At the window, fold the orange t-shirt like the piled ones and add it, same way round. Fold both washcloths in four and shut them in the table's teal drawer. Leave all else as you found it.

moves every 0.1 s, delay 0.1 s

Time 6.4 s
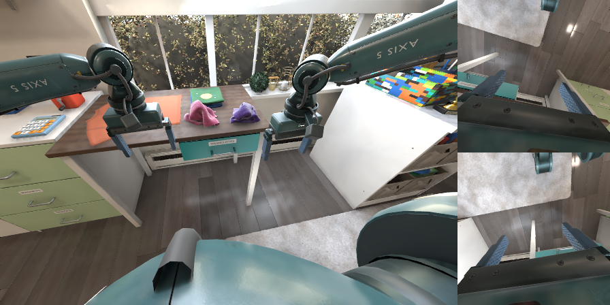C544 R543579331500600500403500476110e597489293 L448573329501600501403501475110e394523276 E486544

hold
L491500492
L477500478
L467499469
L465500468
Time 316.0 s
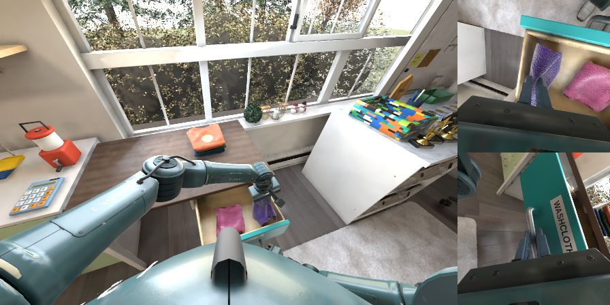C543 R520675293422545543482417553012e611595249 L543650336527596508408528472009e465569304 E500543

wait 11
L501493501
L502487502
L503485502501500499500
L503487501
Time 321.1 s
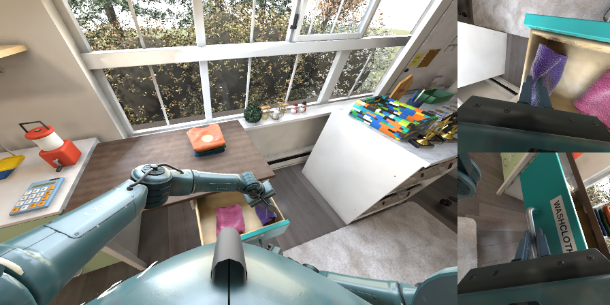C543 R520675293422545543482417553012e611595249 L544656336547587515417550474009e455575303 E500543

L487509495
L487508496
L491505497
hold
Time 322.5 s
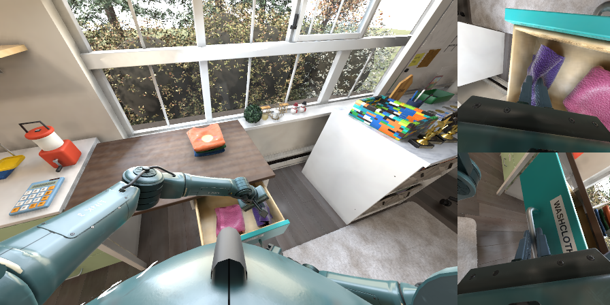C543 R520675293422545543482417553012e611595249 L538660335547587515417550474009e449577302 E500543

L491505497
L490506497
L489505497
L489505497
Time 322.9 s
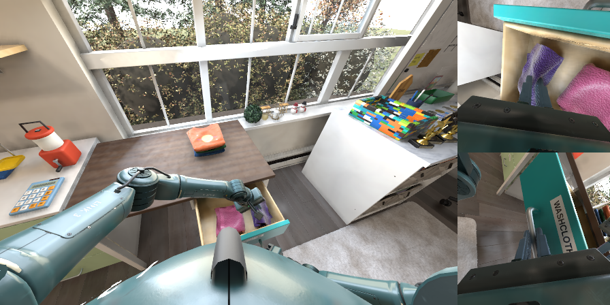C543 R520675293422545543482417553012e611595249 L534662333547587515417550474009e446578302 E500543

L489505497
L491504498
L493503499
L496502499
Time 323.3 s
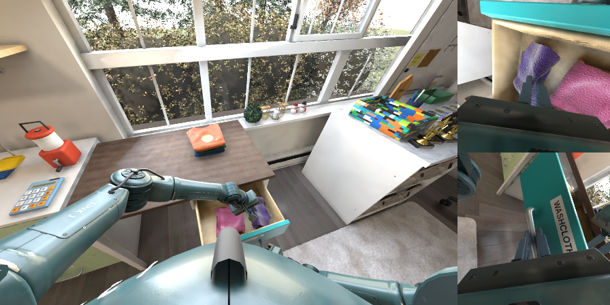C543 R520675293422545543482417553012e611595249 L530664332547587515417550474009e442578302 E500543

hold
hold
L500500500
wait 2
L499502500499500500500
L498505500499500501500
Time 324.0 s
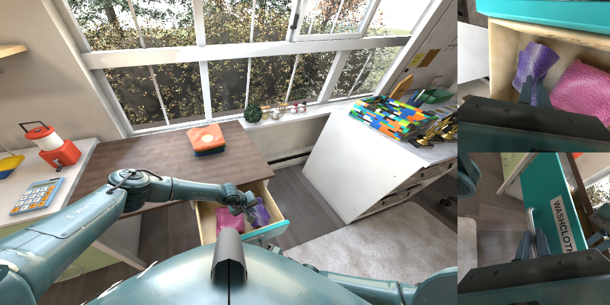C543 R520675293422545543482417553012e611595249 L529664332547587515417550474009e442578302 E500543

L497507499
L497508499500500502500
L496508499499500502500
L497508499499500502500
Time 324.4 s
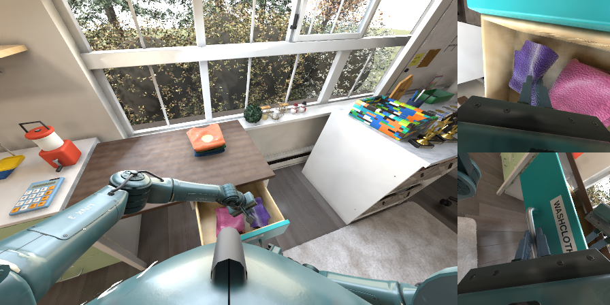C543 R521675293422545543482417553012e611595249 L528667332545588514416547474009e443580301 E500543

L496508499500500502500
L497508499500500502500
L497507499
L497506500499500501500
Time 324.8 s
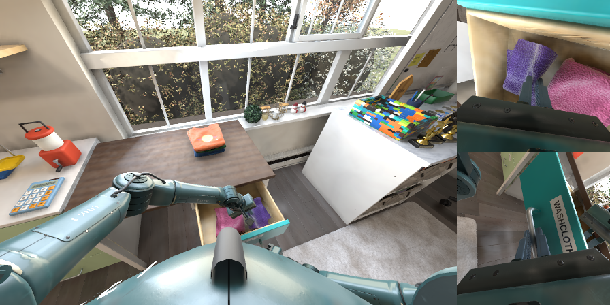C543 R520675293422545543482417553012e611595249 L526671331543589514415545473009e444581300 E500543

hold
hold
hold
hold
hold
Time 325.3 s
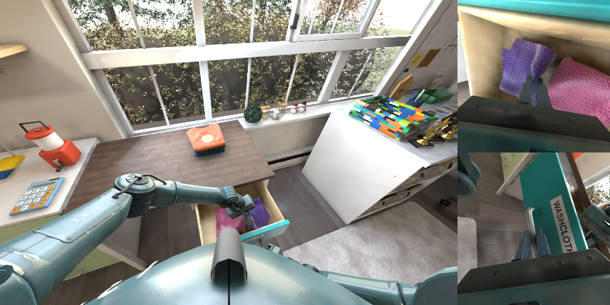C543 R520675293422545543482417553012e611595249 L525672331542590513414544473009e444581300 E500543

L501500499
L501500499500500501500
hold
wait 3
L499500500500500501504
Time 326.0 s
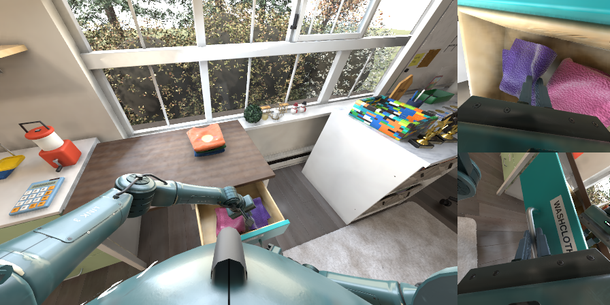C543 R520675293422545543482417553012e611595249 L526672331541590513414543473009e445581300 E500543

L498500500499500503509
L498500500499500504500
L497499500499500504509
L496499499499500504500
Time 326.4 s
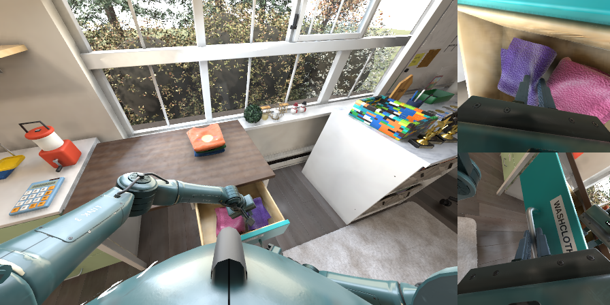C543 R520675293422545543482417553012e611595249 L525672331538592512412540473022e446580300 E500543

L496498499499500504509
L495498499498500504500
L495498499498500504500
L493497499
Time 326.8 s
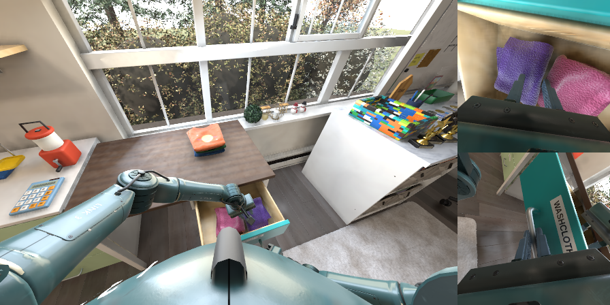C543 R520675293422545543482417553012e611595249 L523671331532594510410534472036e446579301 E500543

L492496498500501501504
L491494499
L492492498500500500500
L493490499
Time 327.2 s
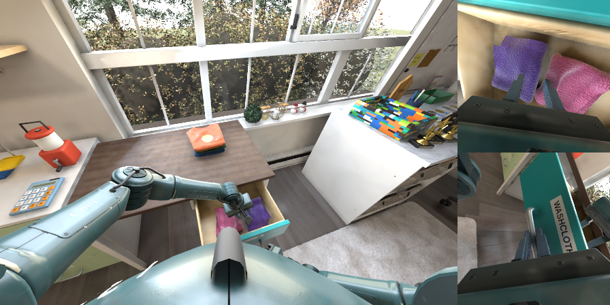C543 R520675293422545543482417553012e611595249 L520669330531595509409532472040e444577302 E500543

L494487500
L496483500
L496480499e490485506
L496476499e490482507
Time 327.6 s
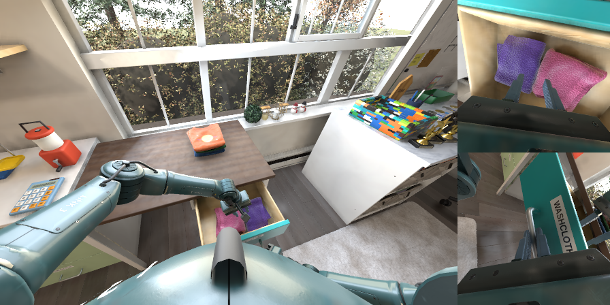C543 R520675293422545543482417553012e611595249 L517661330531595510410532472040e438572305 E500543

L497473500
L498470500
L499470500
L499481500
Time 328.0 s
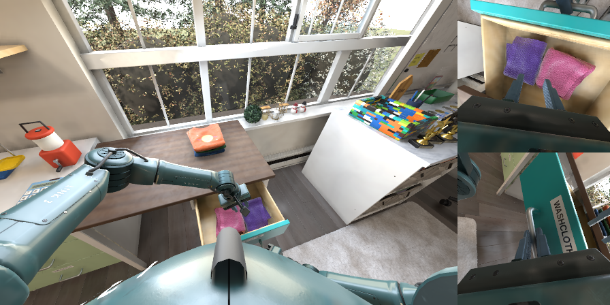C543 R520676293422545543482417553012e611595249 L516650330531595510410532472040e434566307 E500543

L500493500
hold
hold
L502500495
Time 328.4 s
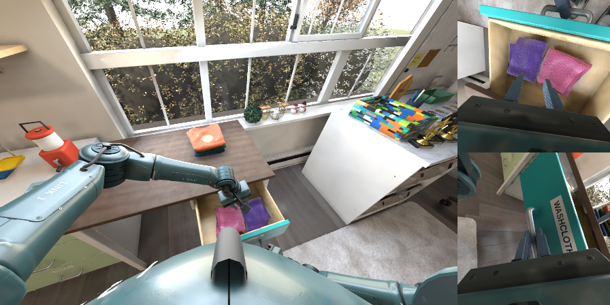C543 R520676293422545543482417553012e611595249 L516647330531595510410532472040e433563308 E500543

L503499489
L504499485
L505499484
L506499483
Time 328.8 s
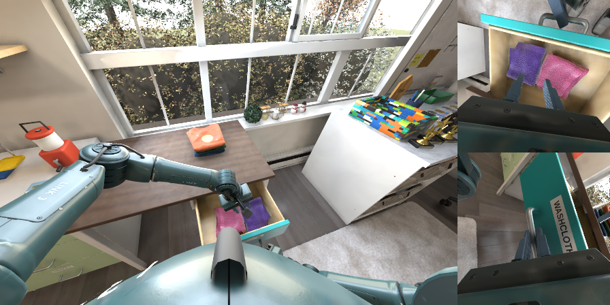C543 R520676293422545543482417553012e611595249 L518646324531595510410532472040e433563308 E500543

L505498483
L504498485
L504499487
L502500492
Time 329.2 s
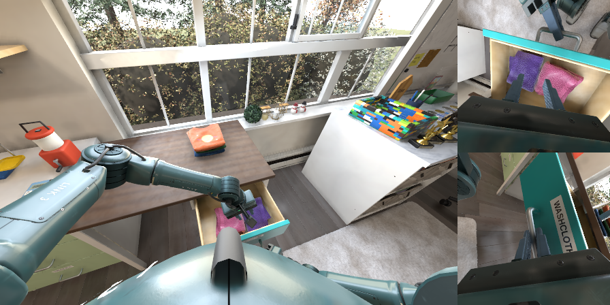C543 R520676293422545543482417553012e611595249 L520646317531595510410532472040e434564308 E500543

hold
hold
hold
R499501499 L494490499499500501505
R498501500 L487481497499500503510
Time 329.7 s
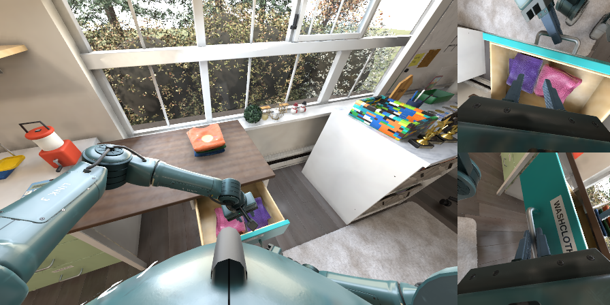C543 R520676293422545543482417553012e611595249 L520645317531595509409532472040e433563308 E500543

R498501502 L484478497499500503500
R497501505 L483479497499500503506
R496501508 L482480498499500504500
R495501511 L482482497499500504505
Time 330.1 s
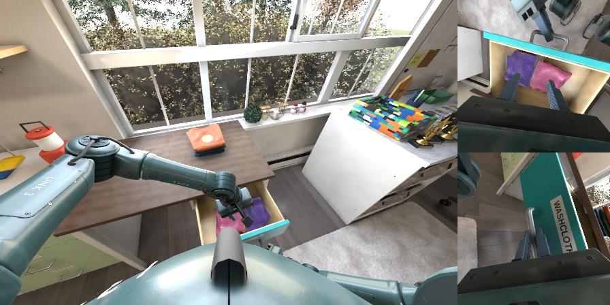C543 R520676293422545543482417553012e611595250 L512636315526596508408527472055e427556309 E500543

R494501513 L481485497499500504500
R494501515 L480488497498500504505
R493501519 L479490497498500503500
R492501522 L478491497499500503506
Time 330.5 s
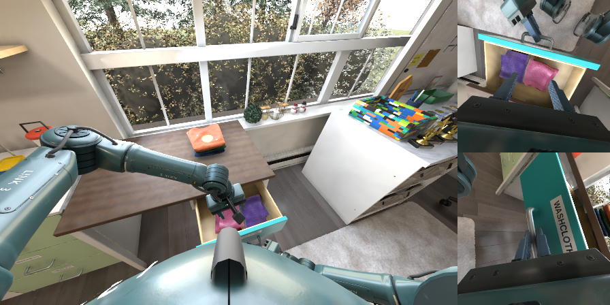C543 R519676298422545543482417553012e609596254 L504630314521598506407522471065e421551308 E500543

R491501526 L476492497499500503500
R490501528 L476492498499500503506e484488495
R489501530 L476492498499500503500e485486495
R489501532 L475493497499500503505e483489493
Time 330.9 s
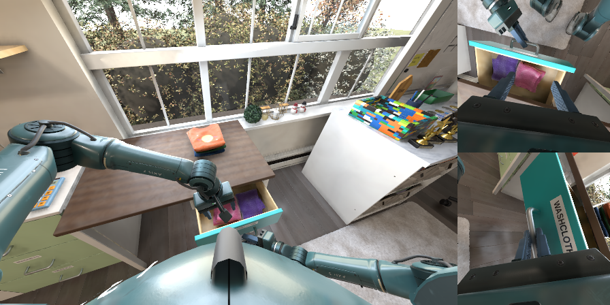C543 R516676307422545543482417553012e606596260 L495626313517598506406518471077e415547306 E500543

R489501533 L473493497498500504500
R489501533 L473493498498500504506
R489501533 L473494498499500503500
R489501533 L472495498499500503505
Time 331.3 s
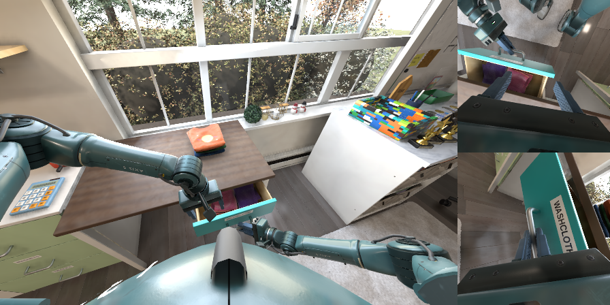C543 R512676320421545542481418553012e598595272 L482622311511599504405512471088e405542301 E500543

R490501532 L470495498499500503500
R490501530 L469495498499500503506
R491501527 L469496498499500503500
R492501525 L469497498499500504505
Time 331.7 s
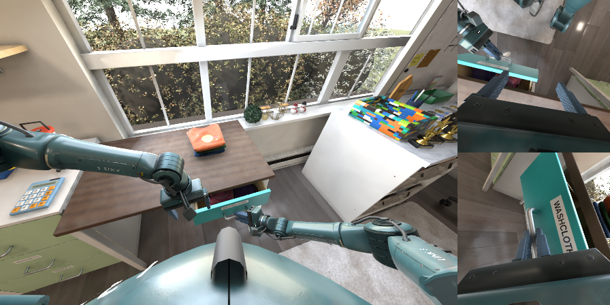C543 R508676332421545542481418553012e591593281 L469620310507600502405508471099e395539294 E500543

R493501522500502502500 L467498498499500504500
R494501518 L466498498498500503506
R495501515 L465499498498500503500
R496501513499502501500 L467499498499500503500e482496478
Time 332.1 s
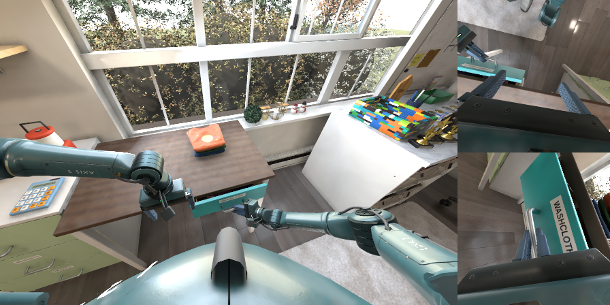C543 R506675340421545542481417553012e585592285 L455619309503600501404503471110e386538285 E500543

R496501512 L479500499e489495486
R496501511
R497501510
R497501509
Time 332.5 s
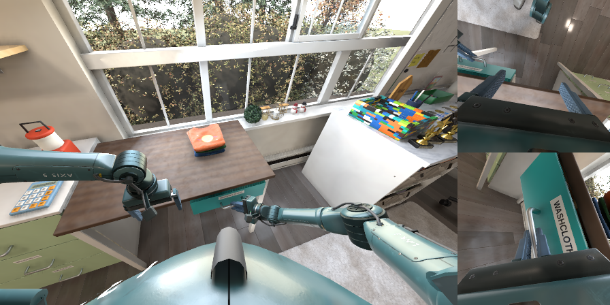C543 R504675343421545542481417553012e582592287 L447619308501600500404501471110e383536281 E500543

R498501508
R498501507
hold
hold
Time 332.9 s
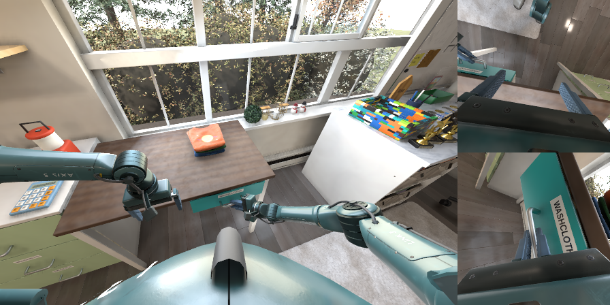C543 R504675345421545542481417553012e581592288 L448619308500600500404500471110e383536281 E500543

hold
hold
hold
L499501501
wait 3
R499501504500502501508
hold
R499501503500502501510 L500500501
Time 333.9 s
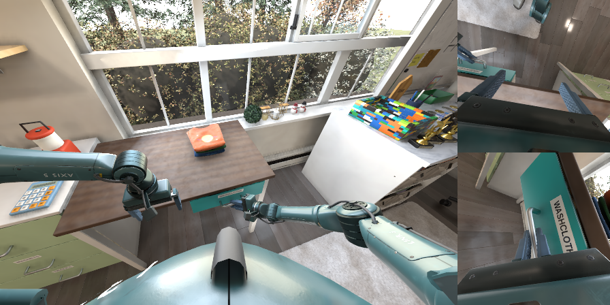C543 R504675345421545542481417553012e581592288 L447619308500600500404500471110e383536281 E500543

R499501502500501501506
R499500499500500501507
R501500498
R503499497
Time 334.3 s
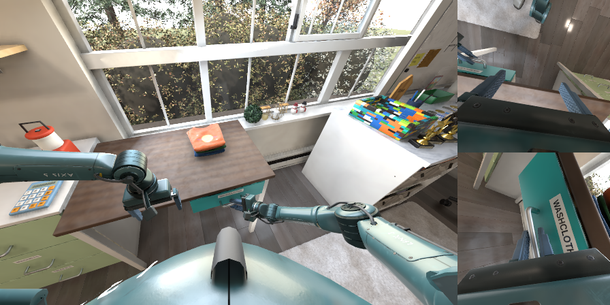C543 R504676345421544543483417553027e580592287 L447619308500600500404500471110e383536281 E500543

R504498496
R507497495
R510495493
R513493493
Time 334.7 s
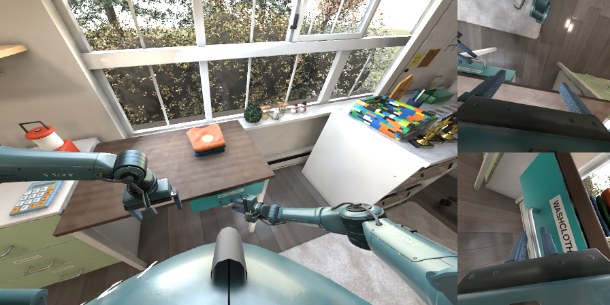C543 R506675343421544543483417554028e585591286 L447619308500600500404501471110e383536281 E500543

R515491492
R516490492500500500503
R515491492
R514491493500500500510
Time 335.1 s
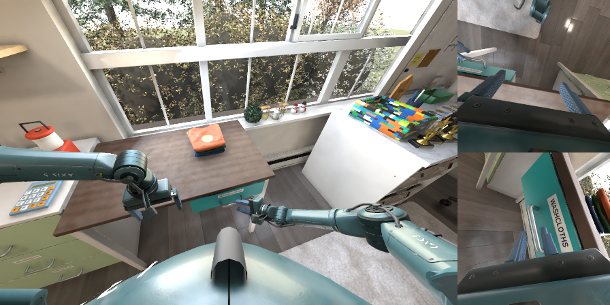C543 R513671340421544543483417554031e594588284 L447619308500600500404501471110e383536281 E500543

R513490493
R513490493500500500513
R513489493
R513488492500500500515
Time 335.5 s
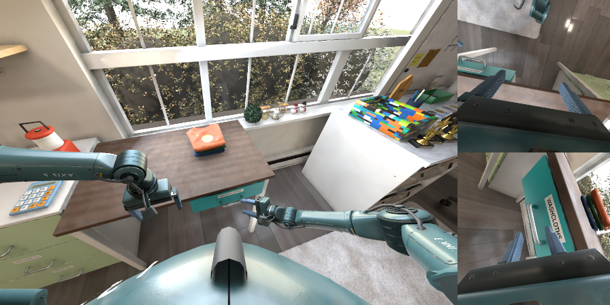C543 R519667336422544543483418554053e602585281 L447619308500600500404500471110e383536281 E500543

R512488492
R513488492500500500515
R513487493
R513487493500500501514
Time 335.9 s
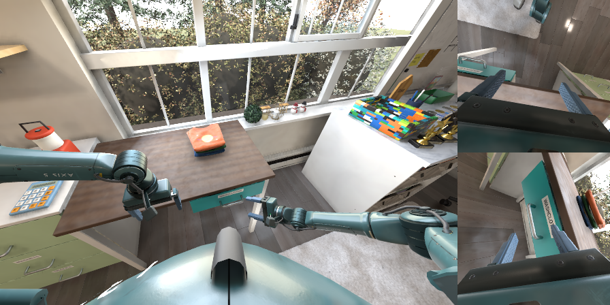C543 R524661333422545544483418554076e609581278 L447619308500600500404500471110e383536281 E500543

R513486492
R513486491500499500514
R513485492
R514484492500500500514
